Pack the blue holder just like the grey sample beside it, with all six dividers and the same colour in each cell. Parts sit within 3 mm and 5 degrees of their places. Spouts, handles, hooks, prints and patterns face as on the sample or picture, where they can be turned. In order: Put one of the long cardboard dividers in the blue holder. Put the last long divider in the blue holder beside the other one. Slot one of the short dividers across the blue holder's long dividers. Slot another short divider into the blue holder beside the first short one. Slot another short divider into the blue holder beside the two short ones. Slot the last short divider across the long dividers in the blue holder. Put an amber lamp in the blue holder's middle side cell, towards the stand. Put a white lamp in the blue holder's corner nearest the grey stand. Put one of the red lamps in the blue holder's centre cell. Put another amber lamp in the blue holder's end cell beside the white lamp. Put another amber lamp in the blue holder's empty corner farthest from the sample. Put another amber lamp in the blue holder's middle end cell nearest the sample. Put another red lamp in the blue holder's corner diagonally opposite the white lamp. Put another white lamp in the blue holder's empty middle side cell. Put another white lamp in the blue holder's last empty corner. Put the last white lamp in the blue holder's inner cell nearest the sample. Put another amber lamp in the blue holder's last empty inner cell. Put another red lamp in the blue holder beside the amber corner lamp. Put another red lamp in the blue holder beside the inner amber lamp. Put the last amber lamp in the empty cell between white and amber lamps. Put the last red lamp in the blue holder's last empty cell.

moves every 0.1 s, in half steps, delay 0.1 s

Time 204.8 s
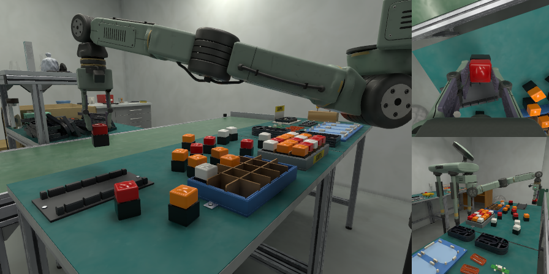C511 R423523420500600500584500554038e503482383

B487489500
B475479500
B466472500
B461468500
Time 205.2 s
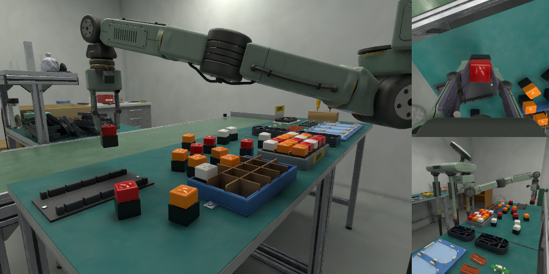C511 R432523419500600500584500554038e510482383

B463470500
B469475500
B481484500
hold
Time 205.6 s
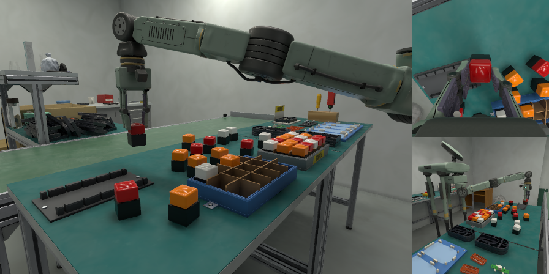C511 R451522418500600500584500554038e530482382

hold
hold
hold
hold
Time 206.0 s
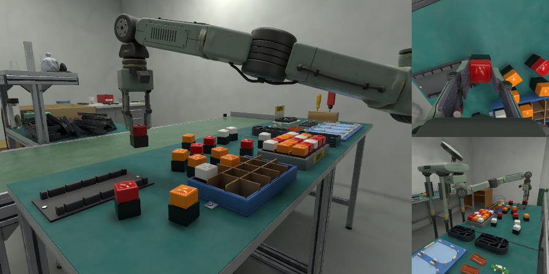C511 R451523418500600500584500554038e532482382

hold
hold
hold
R504488499
R509474496
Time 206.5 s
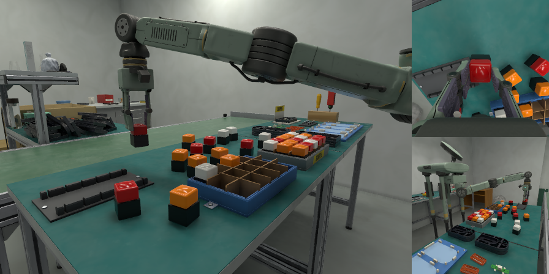C511 R452523418500600500584500554038e532482382

R532460488500496500500
R559458477500492500500
R581464467502490500500e521472380
R597474462502490498500e533474378
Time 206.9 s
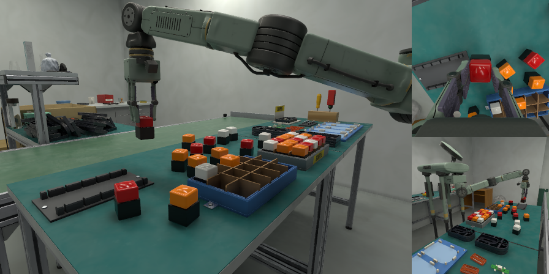C511 R458516416499600499583501556038e533478371

R605484461501488496500e540480385
R607490460501488496500e542486397
R605494461499488496500e546490408
R605498461500488498500e548492416
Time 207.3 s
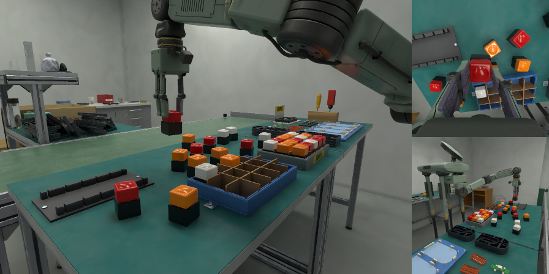C511 R479512408499600500578501563038e542474346

R603500461500488498500e551494422
R603500461501488496500e554494427
R603500461501488496500e557494433
R603502461500488498500e561496434
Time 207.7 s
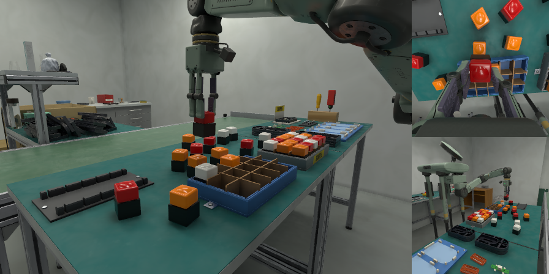C511 R501512400499600500572501569038e553472328

R599510462500488498500e560500440
R589526466499490496500e555510445
R555554480501494496500e532524462
R523574494e510534476
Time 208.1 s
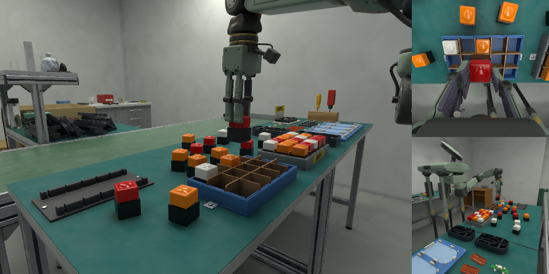C511 R522514392499600500566501575038e566472315

R506564499
R502540500
R500518500
hold
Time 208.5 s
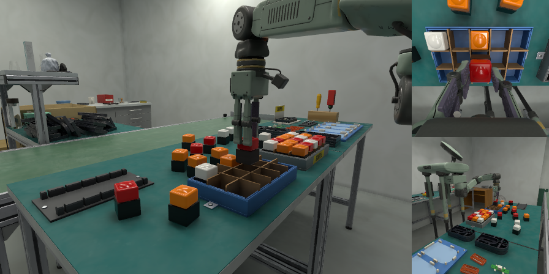C511 R525527391501600500565500576038e567478312

hold
hold
hold
R502504498498498500500
R502510498
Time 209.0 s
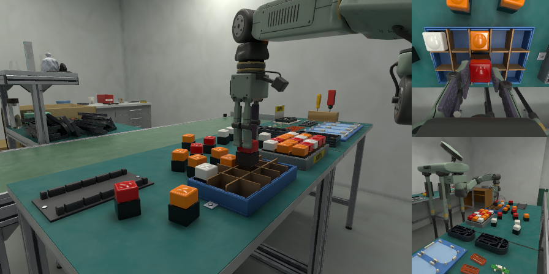C511 R525528391500600500565500576038e567479311

R500524498500498502500
R500538498
R500544500500500500500
R500540500e499512496
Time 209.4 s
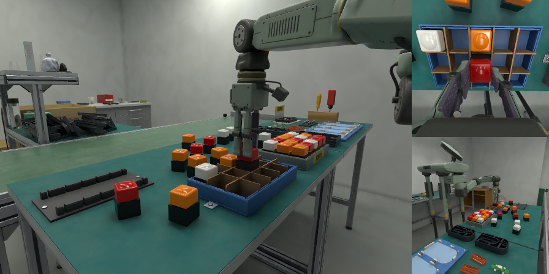C511 R525534390500600500564500577038e567481311

R500530500
R500518500500500500510
R500510500500500500509
hold
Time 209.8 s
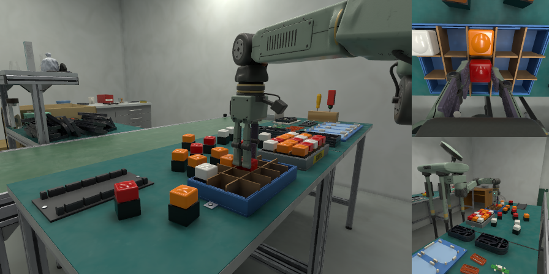C511 R525540390500600500564500577040e566483310

hold
hold
hold
R500488500500500500505
R498474502
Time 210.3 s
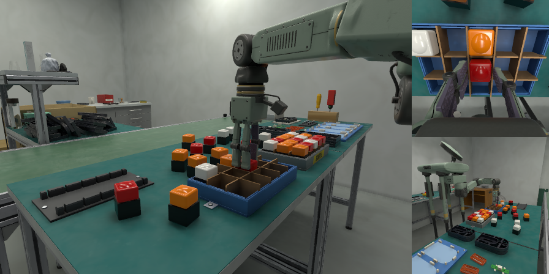C511 R525540390500600500564500577047e566483310

R491452506500498500500
R480438514500494500500
R456444528500488500500e470464538
R433464543500480500500e453466555
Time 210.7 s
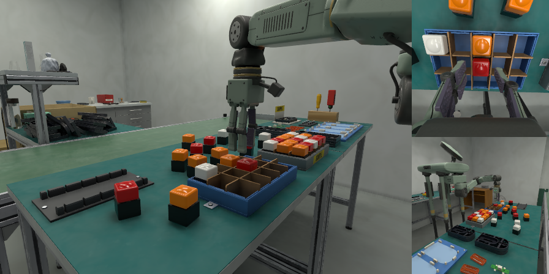C511 R522529392500600500562500578052e565480312

R416482554500476500500e443474567
R412496554500474500500
R412502554500474502500
R412504554500474502500
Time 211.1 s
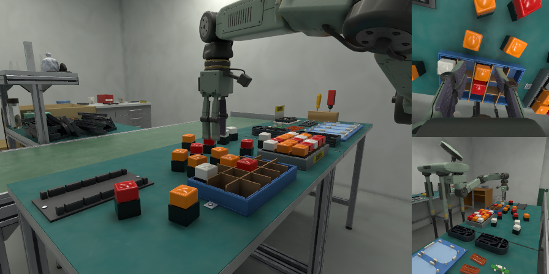C511 R504526403501600500547500588052e554475326

R412512554500474502500e449504576
R416520552500476502500e455508575
R429534545500478502500e461516566
R444546537500482502500
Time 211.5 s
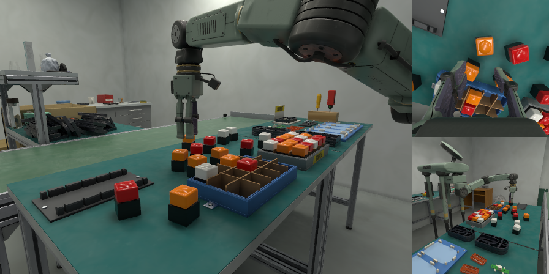C511 R486528415501600500530500595052e543476342

R467544518
R487532506
R498518500
hold
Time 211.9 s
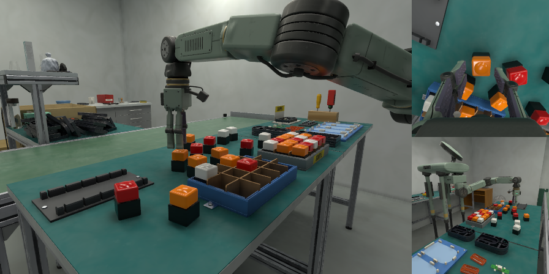C511 R480536418500600500525500597052e538481349

hold
hold
R500512502
R501524504500500500490
R502528502
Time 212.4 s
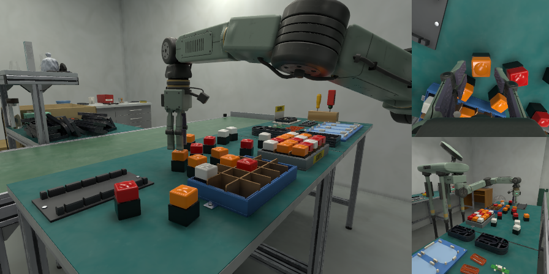C511 R480537418500600500525500597052e538481349

R502524500
hold
R500504500
hold
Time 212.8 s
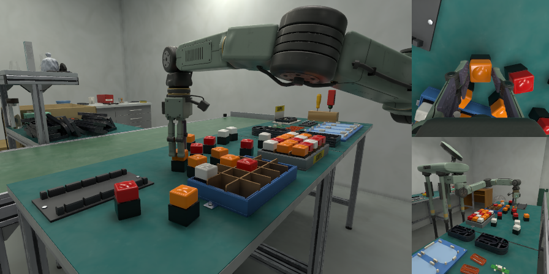C511 R481542419500600500525500597042e537484348

R500500500500500500460
R500500500500500500460
R500500500500500500460
hold
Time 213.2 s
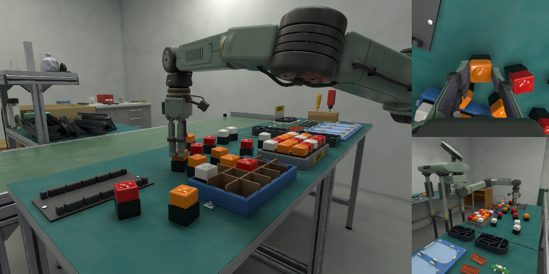C511 R481542419500600500525500597038e537484348

hold
hold
hold
hold
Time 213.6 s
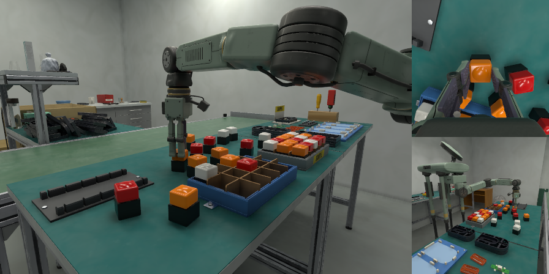C511 R481542419500600500525500597038e537484348

R500488500e502488502
R500470500e505480503
R503442493e508470501
R510422486500502500500e515464493
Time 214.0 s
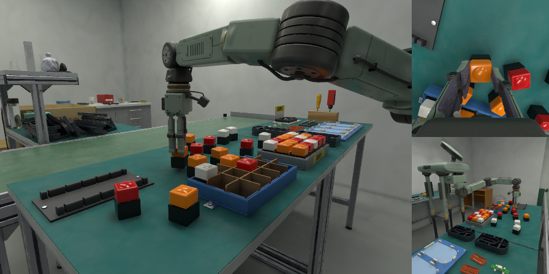C511 R481538418500600500525500597038e538482349

R519408470500508500500e523454482
R528414452500514500500
R539428434500518500500
R549448420500522498500
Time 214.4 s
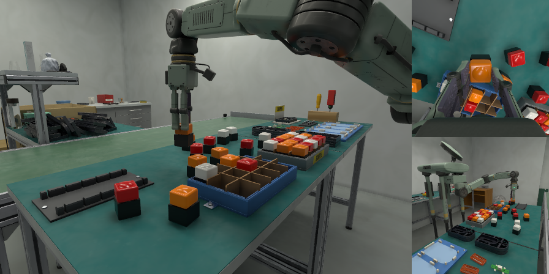C511 R485520411499600500532500595038e543473344

R553470411500526498500e555490421
R556486406500528498500e562494418
R558496404500526498500
R560502404500526498500
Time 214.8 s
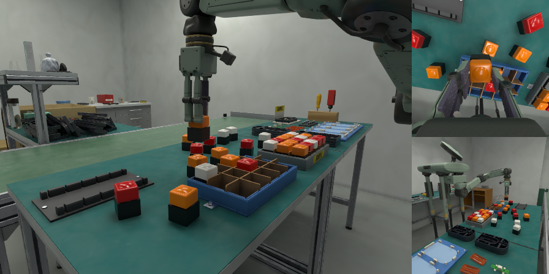C511 R497514392499600500549500587038e554471328

R558508406500526498500e568522425
R551518413498526498500e566522435
R534548443e544532453
R514574477500506498500e515542473
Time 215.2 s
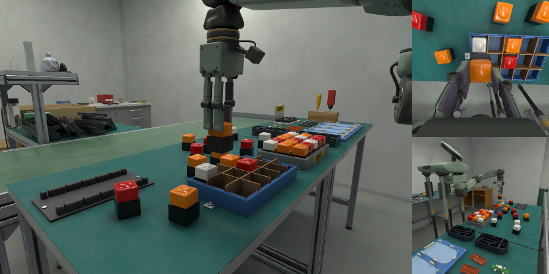C511 R508516374499600500564501577038e569475312

R501568496e500534488
R500542500e501522492
R502518500e501510496
R500506500e502502498
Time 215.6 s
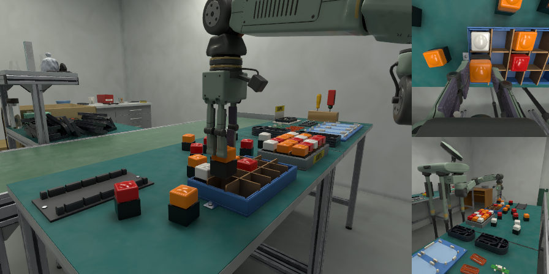C511 R509528372500600500564500576038e571482308

hold
hold
R500502500
R500508498500502500500
R502524498
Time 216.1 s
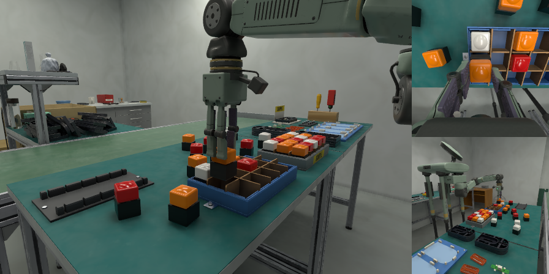C511 R509529372500600500564500577038e571482308

R502536500
R500542500
R500540500
R500532500e503508495
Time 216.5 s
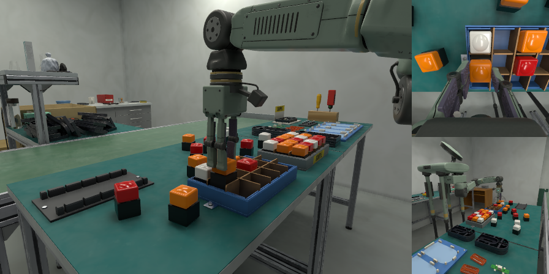C511 R509535372500600500565500576038e570486307

R500520500500500502510e504502497
R500510500500500500509
hold
hold
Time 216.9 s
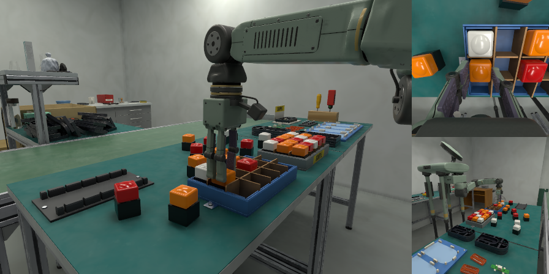C511 R509540372500600500565500576043e571488306

hold
hold
R500490500
R500476500500500500505
R500456498
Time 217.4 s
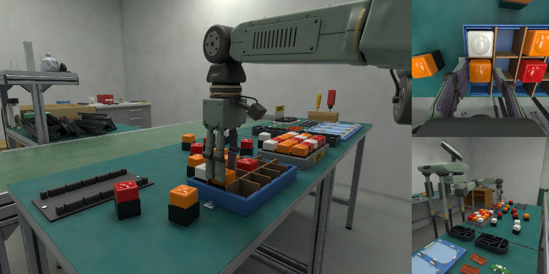C511 R509540372500600500565500576047e571487306

R495444493
R470458471500492500500e503480504
R446482447500486500500e497490505
R431500433500484500500e491502506
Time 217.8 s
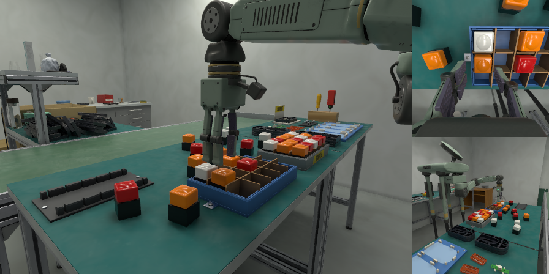C511 R507530370500600500564500577052e571483307

R431506431500484500500e489506506
R443518443498484500500
R455528453498488502500
R473530472498494502500
